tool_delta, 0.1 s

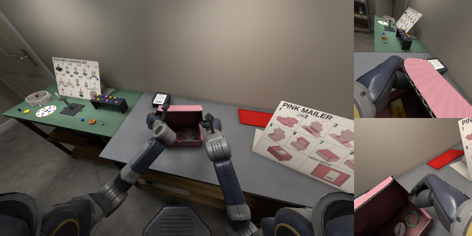R 134 461 399, -44 57 69, 84 0 54, 0, tips 13 41 124, 16 55 125, 4 49 122, -12 61 121, -27 52 109. L -96 483 464, 27 57 78, 95 -1 -32, 0, tips 16 -44 122, 22 -55 124, 4 -60 126, -12 -66 121, -30 -53 109. Base. Head 0 47. Camera 1423, 0 73 68, 100 0 0

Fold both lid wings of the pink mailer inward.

R502499501501500499500t500516494i504481492m500500500r500499500l500500500 L500500501504500498500t500486494i499511496m500505497r500501500l506497501 B500500500
